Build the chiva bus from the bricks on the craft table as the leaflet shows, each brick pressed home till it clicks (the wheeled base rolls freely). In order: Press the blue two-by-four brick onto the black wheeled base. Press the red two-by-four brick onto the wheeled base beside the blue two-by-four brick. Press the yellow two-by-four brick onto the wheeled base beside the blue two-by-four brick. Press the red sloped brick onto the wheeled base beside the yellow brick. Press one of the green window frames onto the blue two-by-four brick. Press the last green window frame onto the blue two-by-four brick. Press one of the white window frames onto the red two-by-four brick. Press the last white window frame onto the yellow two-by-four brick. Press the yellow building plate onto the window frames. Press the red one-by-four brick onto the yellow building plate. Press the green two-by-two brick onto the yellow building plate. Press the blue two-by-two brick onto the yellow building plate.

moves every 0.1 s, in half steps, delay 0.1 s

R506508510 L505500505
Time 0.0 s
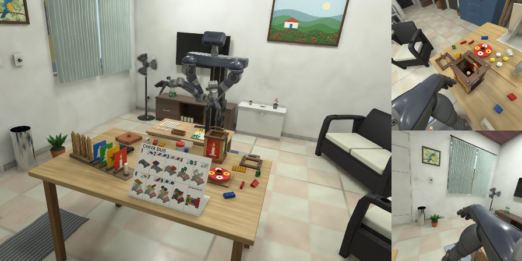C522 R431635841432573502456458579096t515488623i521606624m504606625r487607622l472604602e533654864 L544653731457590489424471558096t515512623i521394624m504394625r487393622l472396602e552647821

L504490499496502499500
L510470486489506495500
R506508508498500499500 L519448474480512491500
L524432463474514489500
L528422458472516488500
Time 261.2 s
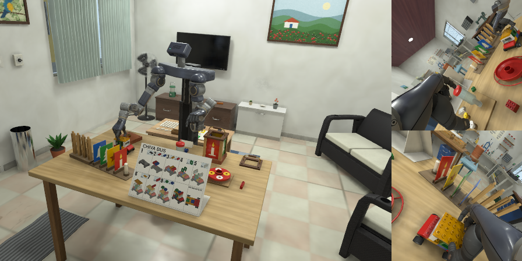C522 R383697702508600499465502406036t516512612i516581612m506545562r490543556l478542551e393671801 L509662688484588455574541553054t515501624i515406626m506456574r490460566l478461560e521687764

hold
hold
hold
R501508502t501523495i502479494m500500501l501499501
R501512502t502530491i503473489
R499518502t503531491i504472489
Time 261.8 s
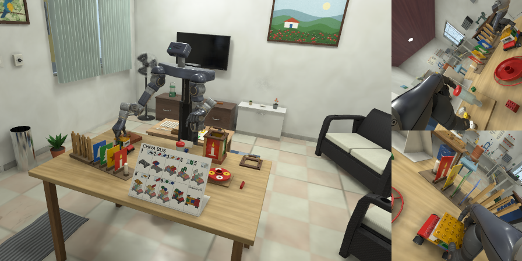C522 R384697702508600498465501406036t515512612i516581612m506545563r490543556l478542551e393671801 L509662688484588455574541553054t515501624i515406626m506456574r490460566l478461560e521687764

R499522502
R499526504m500500499
R499532504
R499536502
R501538504
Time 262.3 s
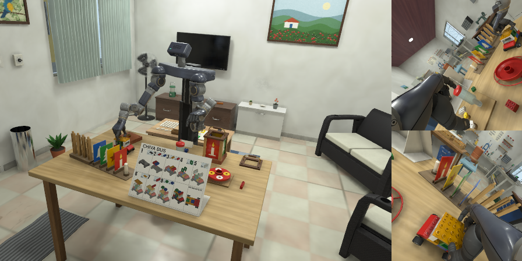C522 R383698702507600497465500406036t516511612i516580611m506545562r490543556l478541551e393671801 L510661688484588455574541553054t515501624i515406626m506456574r490460566l478461560e521687764

R501538504
hold
hold
hold
R501540504
R501542504e501506511
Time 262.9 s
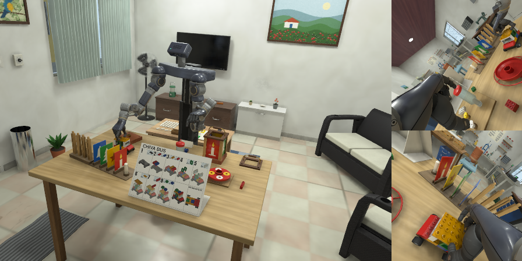C522 R383698701507600497465500406037t516510611i516579611m506545562r490543556l478541551e394671801 L510661689484588455574541553054t515501624i515406626m506456574r490460566l478461560e521687764

hold
hold
hold
R500522506t500517498i501486497
R500506506t500501500i500500501
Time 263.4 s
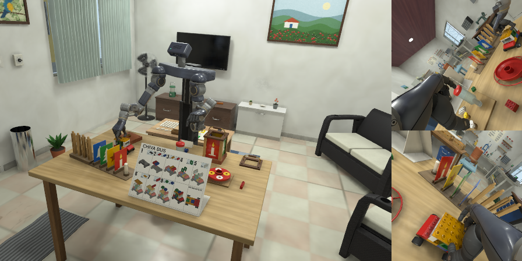C522 R383698701507600497465500406037t516510611i516580610m506545562r490543556l478541551e393670802 L510661689484588455574541553054t515501624i515406626m506456574r490460566l478461560e521687764

R501502504t500498502i500501503
R503502505t500498503i500503505
Rt499495507i500504508
Rt499495508i500505509m500499503r500499502l500499502
R501496502t500498507i500505508m500499507r500500504l500499504
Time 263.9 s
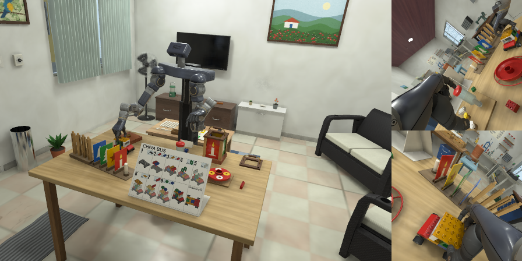C522 R383698702508600499465502406043t515506617i516584617m506545562r490543556l478541551e393671802 L509661688484588455574541553054t515501624i515406626m506456574r490460566l478461560e522687763

R501490502t500502502i499504504m500499509r500499504l500499503
R502478501t500501500i499501500l501498503
R500468500m500500505r500497504l501498503
R499462502t500499500r500498504
R501464502m500500502r500499504
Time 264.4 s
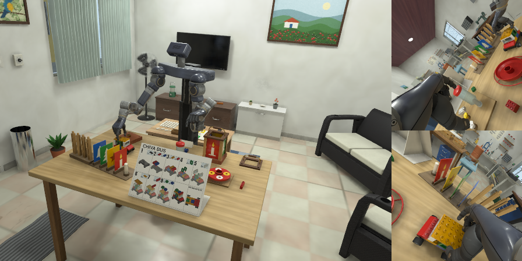C522 R383693702508600499465502406045t515506620i515588622m506543573r490541562l479538557e392669801 L509662688484588455574541553054t515501624i515406626m506456574r490460566l478461560e521687764

R501478502t499500501r500500502l500500502
R499492502r500500502
hold
Rt500500499l500501501
Rt501502497i500496494
R501510502501500504500t501509490i501488486
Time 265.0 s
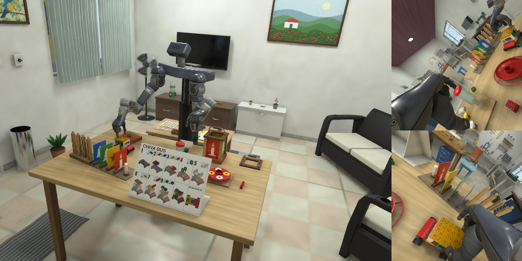C522 R383689702508600499465502406045t514506621i515588622m506543574r490540566l478539559e390668799 L509662688484588455574541553054t515501624i515406626m506456574r490460566l478461560e521687764

R503518505502500509500t502513486i501488487
R503522505501500511500t501511489i501490492
R501520502499500510500t501508494i500498498
R503514503500498506500t500501498i500497499
Rt500500499i500498499
